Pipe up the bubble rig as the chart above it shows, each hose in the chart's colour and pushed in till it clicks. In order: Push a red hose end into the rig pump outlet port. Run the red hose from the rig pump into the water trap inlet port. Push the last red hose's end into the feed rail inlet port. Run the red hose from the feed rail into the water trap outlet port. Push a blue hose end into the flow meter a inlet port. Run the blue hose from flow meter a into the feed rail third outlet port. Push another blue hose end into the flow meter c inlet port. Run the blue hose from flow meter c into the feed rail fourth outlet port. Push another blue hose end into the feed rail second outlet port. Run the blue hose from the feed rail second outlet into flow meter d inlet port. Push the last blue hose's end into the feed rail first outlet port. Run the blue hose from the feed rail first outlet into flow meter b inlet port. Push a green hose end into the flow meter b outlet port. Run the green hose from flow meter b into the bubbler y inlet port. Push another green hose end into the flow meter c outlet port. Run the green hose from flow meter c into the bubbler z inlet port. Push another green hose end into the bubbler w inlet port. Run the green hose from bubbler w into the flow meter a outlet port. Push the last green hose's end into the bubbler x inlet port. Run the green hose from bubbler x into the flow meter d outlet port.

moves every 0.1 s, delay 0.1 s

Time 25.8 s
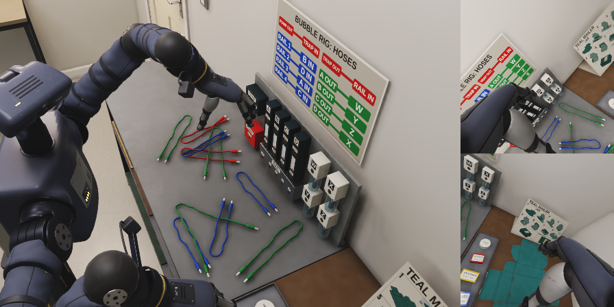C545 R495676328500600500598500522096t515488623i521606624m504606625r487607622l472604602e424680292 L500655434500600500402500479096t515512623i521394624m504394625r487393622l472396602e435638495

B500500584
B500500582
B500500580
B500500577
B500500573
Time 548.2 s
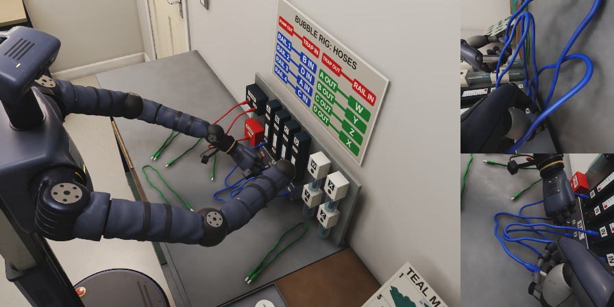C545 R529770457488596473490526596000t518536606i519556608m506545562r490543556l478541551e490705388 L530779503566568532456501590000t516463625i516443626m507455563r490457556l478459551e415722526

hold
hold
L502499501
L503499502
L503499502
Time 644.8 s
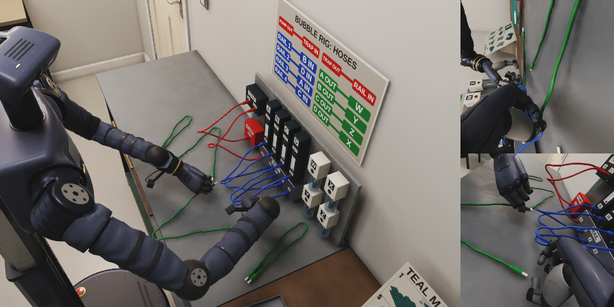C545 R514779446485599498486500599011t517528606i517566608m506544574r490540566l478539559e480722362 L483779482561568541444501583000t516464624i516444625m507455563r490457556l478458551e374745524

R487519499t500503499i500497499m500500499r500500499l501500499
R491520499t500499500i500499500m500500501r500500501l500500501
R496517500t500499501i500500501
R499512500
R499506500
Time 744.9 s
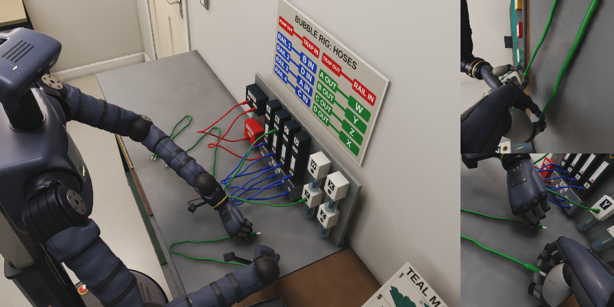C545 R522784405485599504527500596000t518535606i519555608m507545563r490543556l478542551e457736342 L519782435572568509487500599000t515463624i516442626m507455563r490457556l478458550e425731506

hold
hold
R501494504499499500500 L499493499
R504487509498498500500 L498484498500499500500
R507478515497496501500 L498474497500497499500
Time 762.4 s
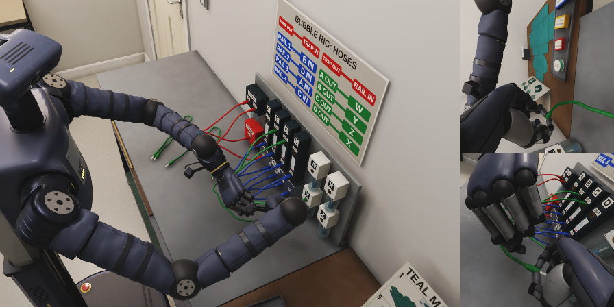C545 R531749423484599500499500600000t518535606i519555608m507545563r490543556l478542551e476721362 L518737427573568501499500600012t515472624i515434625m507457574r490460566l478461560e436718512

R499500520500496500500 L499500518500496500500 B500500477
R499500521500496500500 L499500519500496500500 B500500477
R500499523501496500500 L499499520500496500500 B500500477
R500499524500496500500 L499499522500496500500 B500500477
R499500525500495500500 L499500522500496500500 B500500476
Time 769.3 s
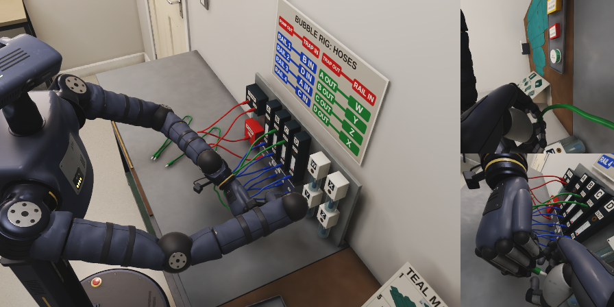C545 R531749427484599499497500600014t517527607i517566607m507544567r490540558l478540554e471708372 L525746426580560502497500600000t515464624i516443625m507455563r489457556l478458551e443725514

Rt500501500m500500505l501499504 Lt502488496i502512496
Rm500500504r500500502l501499504
Rr500500502
R501496500r500500502
R503490500r500500502l500500501
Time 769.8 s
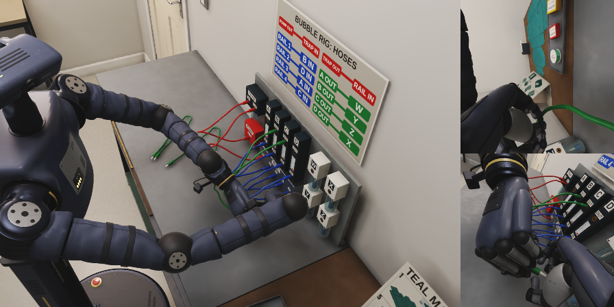C545 R531749427484599499497500600012t518528607i518566607m507544574r490540563l479539559e471708372 L525746426580560502497500600001t515464624i517443626m507454562r490457555l478458551e443725514

R505482498r500500502
R507474494500500499500r500500502
R506474482500500496500
R502483464500500492500
R501491451500500489500 L502501499500499500500
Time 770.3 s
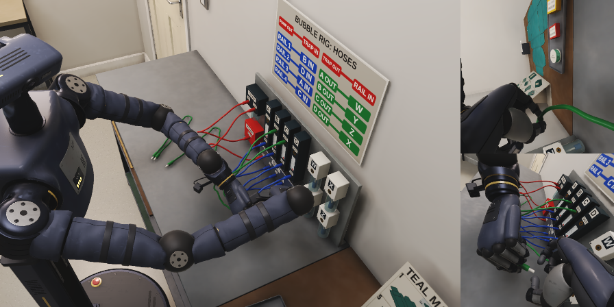C545 R534738422488599499497500600012t518528607i518566607m507544574r490540566l478539560e473704370 L525746426580560502497500600001t515464624i517443626m507454562r490457555l478458551e443725514

R503493448501500487500 L506503498500497501500
R509494455501499485500 L512506497500495502500
R518496466500499484500 L518509497500492502500
R526497477500499483500 L525512497500489502500
R531498485500498482500 L530515496499487503500t504486495i502514494m500500501
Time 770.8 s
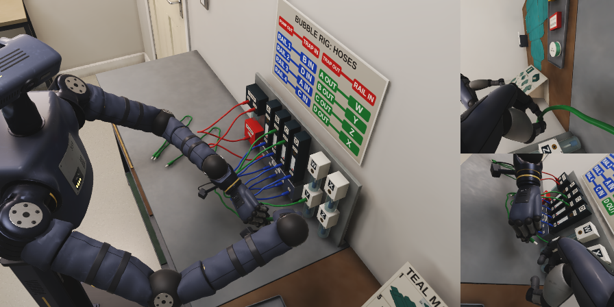C545 R540735399515599500496500600012t518528607i518566607m507544574r490540566l478539560e468711350 L532750425578562510488500599001t515464624i517443626m507454562r490457555l478458551e445726509

R533499489501498482500 L533515495499485504500t504483494i502517493
R534500490501498482500 L534516495499485504500t504481493i503520492
R534500490501498482500 L536515498499486503500t503478491i503521491
R534500491501499482500 L538514502499487502500t503475489i502524488
R534500491501499482500 L537510506499491501500t506473488i498526486
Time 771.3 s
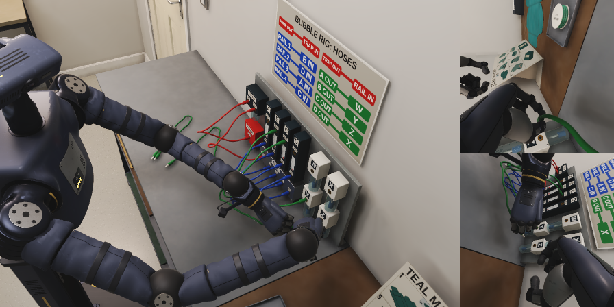C545 R560734393547588504493500600012t518528607i518566607m507544574r490540566l478539560e469709349 L550759425568567528463500593000t514463623i523445625m507454563r490457555l478458551e450727490

R534500491501498481500 L532507509500495501500t509475489
R531500492501498483500 L525503510500498500500t511474489i503526487
R526500493501499486500 L516500507
R520500495501499489500 L509499505
R513500496500500492500
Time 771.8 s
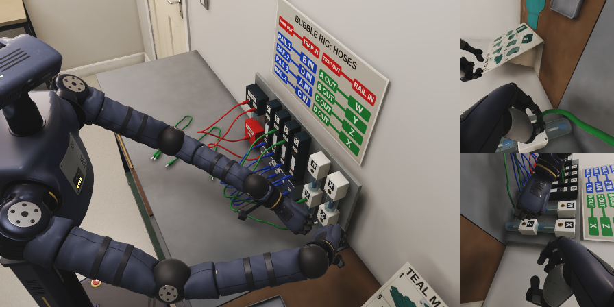C545 R577734389570571507490500600012t518528607i518566607m507544574r490540566l478539560e471706353 L563761429566568532456500590000t515464624i517444625m507454563r490457555l478458551e456720480

R507500498500500495500
Li504525488
hold
hold
R500500500
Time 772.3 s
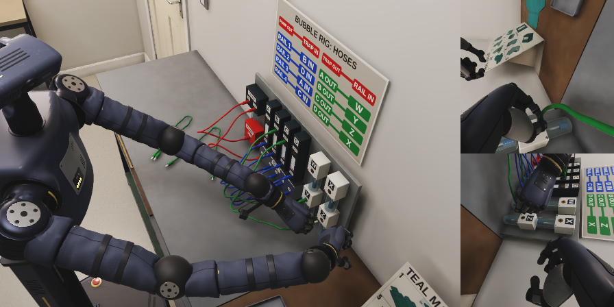C545 R580734388574567507490500599012t518528607i518566607m507544574r490540566l478539560e472704354 L563761429566568532457500590000t517464624i517444625m507454563r490457555l478458551e457719479

hold
hold
hold
L502502501
L505504502
L507503502
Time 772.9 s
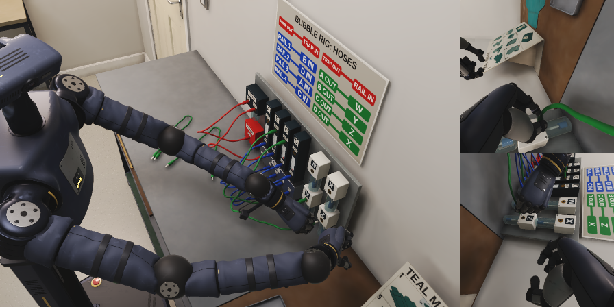C545 R580734388574567507490500600012t518528607i518566607m507544574r490540566l478539560e472704354 L564762429566568532457500590000t517464624i517444625m507454563r490457555l478458551e457719479

L506500502e505492498
L505499502e505491500
L504500503e504493501
L503500502e503494500
L502500501e503495500
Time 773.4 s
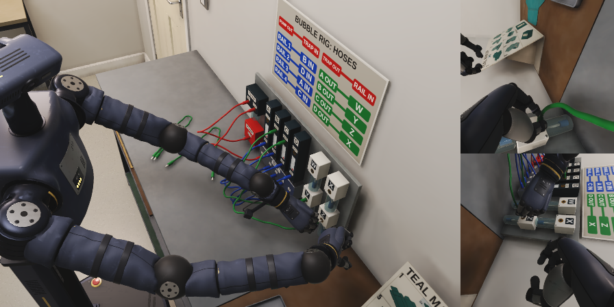C545 R580734388574567507490500600012t518528607i518566607m507544574r490540566l478539560e472704354 L567763431566568532457500590000t517464624i517444625m507454563r490457555l478458551e459715478

L502499501e503495500
L503500502e502495500
L502500502e501496500
hold
hold
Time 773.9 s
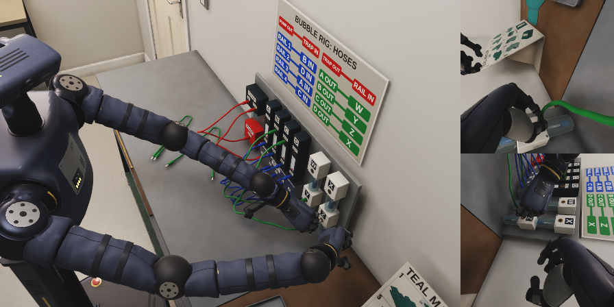C545 R580734388574567507490500600012t518528607i518566607m507544574r490540566l478539560e472704354 L567762430566568532457500590000t519464624i517444625m507454563r490457555l478458551e460713478

hold
hold
L498501500t503473488i504526487
L495501499
L495501499
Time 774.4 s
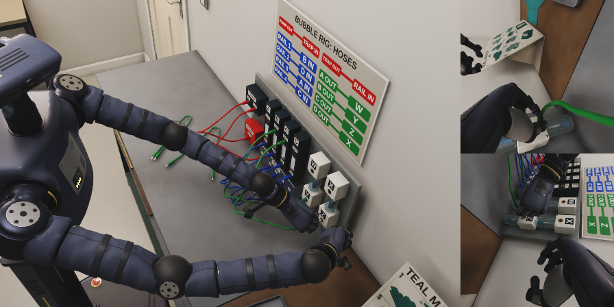C545 R580734388574567507490500600012t518528607i518566607m507544574r490540566l478539560e472704354 L567762430566568532457500590000t518464624i516444625m507454563r490457555l478458551e460713478

hold
L499499499
hold
hold
Lt502473488
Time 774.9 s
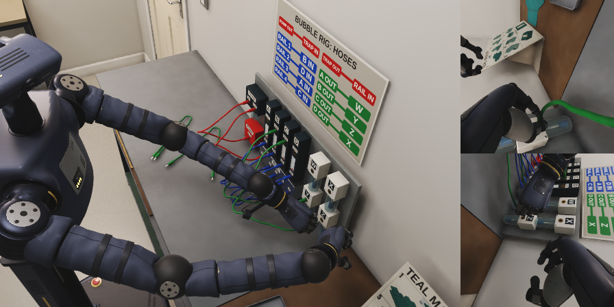C545 R580734388574567507490500599012t518528607i518566607m507544574r490540566l478539560e472704355 L566762430566568532457500590000t518464624i516444625m507454563r490457555l478458551e459714479

L500499501
L499497501
L499495502
L500496502
hold
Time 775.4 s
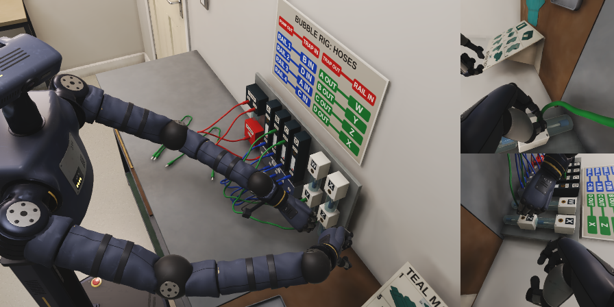C545 R580734388574567507490500600012t518528607i518566607m507544574r490540566l478539560e472704355 L566761431566568532457500590000t517464624i516444625m507454563r490457555l478458551e459714480

L502500501
L503500501
L503499501
L502500501
L502500502
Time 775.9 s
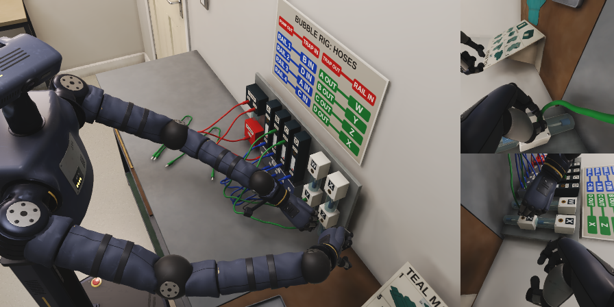C545 R580734388574567507490500600012t518528607i518566607m507544574r490540566l478539560e472704355 L567761431566568532457500590000t517464624i516444625m507454563r490457555l478458551e460714480

L503500502
hold
hold
hold
hold
L498501501
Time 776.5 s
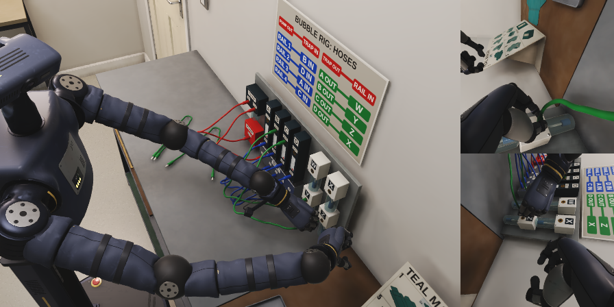C545 R580734388574567507490500600012t518528607i518566607m507544574r490540566l478539560e472704354 L567761431566568532457500590000t518464624i516444625m507454563r490457555l478458551e460713479

L495501499
L495501499
hold
hold
hold
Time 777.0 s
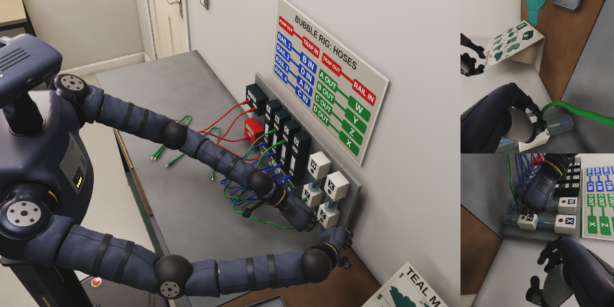C545 R580734388574567507490500599012t518528607i518566607m507544574r490540566l478539560e472704355 L566761431566568532457500590000t517464624i516444625m507454563r490457555l478458551e459715481

Lt502473488
hold
hold
L500500499500499499500
L500500498501497497500
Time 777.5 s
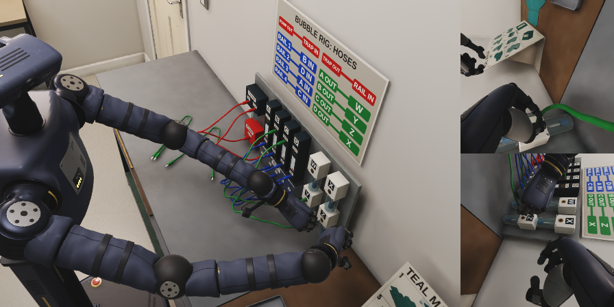C545 R580734388574567507490500600012t518528607i518566607m507544574r490540566l478539560e472704355 L566761431566568532457500590000t515464624i516444625m507454563r490457555l478458551e459715481

L499501498502495496500
L499502497503493495500
L499503498504492495500
L499501498503493494500e498504491
L499500498502495496500
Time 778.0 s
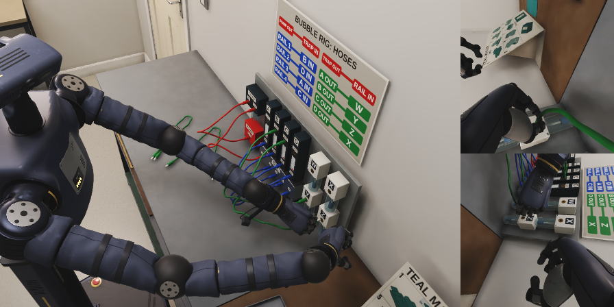C545 R580734388574567507490500600012t518528607i518566607m507544574r490540566l478539560e472704355 L566762430567561542447500585000t514463624i516444625m507454563r490457555l478458551e457718476

L500500499502497498500
L500501500501498499500t506474488e501498499
hold
hold
hold
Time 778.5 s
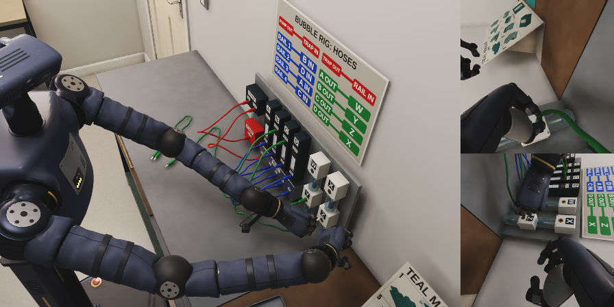C545 R580734388574567507490500600012t518528607i518566607m507544574r490540566l478539560e472704354 L565762430567558546443500582000t514464624i516444625m507454563r490457555l478458551e458717475

L499496502
L499495503t507473488e502496508
L499497503e503495507
L500499502e502496504
L501500501
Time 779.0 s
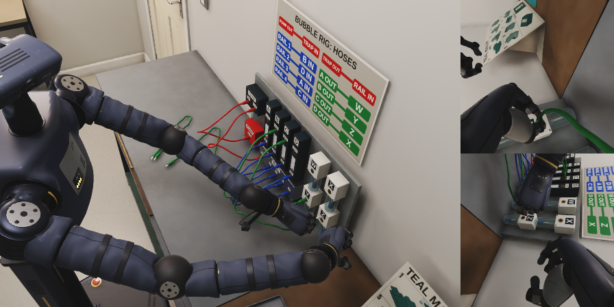C545 R580734388574567507490500600012t518528607i518566607m507544574r490540566l478539560e472704354 L565760431567558546443500582000t515464624i516444625m507454563r490457555l478458551e458716477

L503500501
L503499501
L503499501e503494499
L503500502e503493500
Le503495500
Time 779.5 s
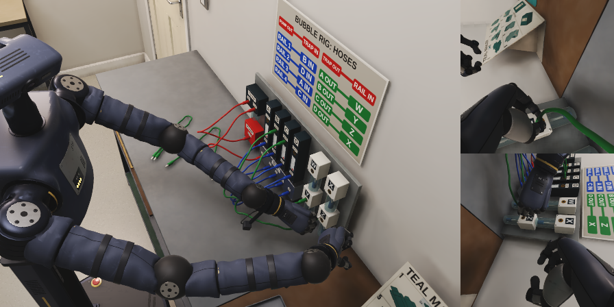C545 R580734388574567507490500600012t518528607i518566607m507544574r490540566l478539560e472704354 L566760431567558546443500582000t515464624i516444625m507454563r490457555l478458551e459715477

hold
hold
hold
L498499500
L496499499
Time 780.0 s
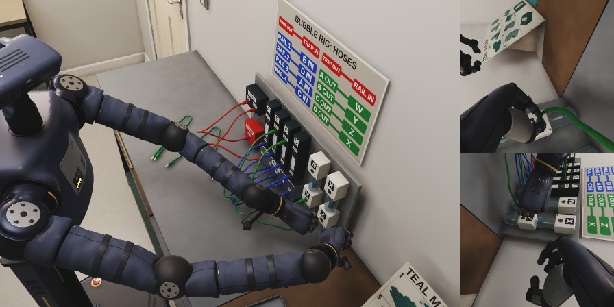C545 R580734388574567507490500600012t518528607i518566607m507544574r490540566l478539560e472704354 L567761431567558546443500582000t515464624i516444625m507454563r490457555l478458551e460713477

L496500499
hold
L499500499
hold
hold
hold
